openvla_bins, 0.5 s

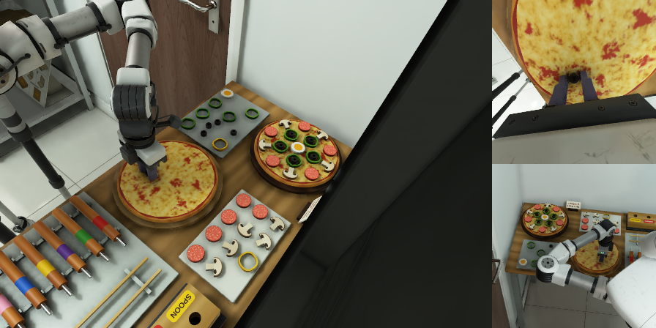R -244 18 752, -12 61 79, 74 58 -33, 26. Base. Camera 674, 11 -61 -79

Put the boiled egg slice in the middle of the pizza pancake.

151 84 137 128 128 128 113 128 128 128
